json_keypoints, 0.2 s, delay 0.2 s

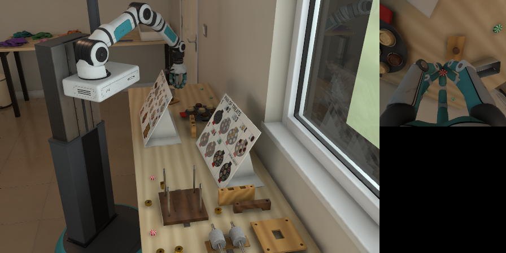R 151 660 971, 0 0 -100, -29 96 0, 17, tips 0 -17 146, 16 -5 146, 10 13 147, -10 13 146, -15 -5 147. Base. Camera 1132 -1223 1773, -39 80 -46, 90 43 0
{"arm": {"points": [151.7, 660.3, 1091.3, 156.7, 642.1, 971.3, 145.9, 677.7, 971.2], "thumb": [0.0, -16.9, 146.2], "index": [16.1, -5.3, 146.4], "middle": [10.2, 13.4, 146.6], "ring": [-9.5, 12.9, 146.4], "little": [-15.0, -4.9, 146.6]}, "base": [0.0, 0.0, 0.000]}

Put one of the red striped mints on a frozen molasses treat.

{"arm": {"points": [250.2, 643.7, 1103.3, 253.6, 633.1, 983.3, 247.1, 654.6, 983.3], "thumb": [0.0, -11.4, 143.7], "index": [8.0, -2.6, 142.6], "middle": [5.5, 7.3, 142.7], "ring": [-4.2, 6.6, 142.8], "little": [-7.1, -2.4, 142.7]}, "base": [-0.2, 0.1, 0.000]}
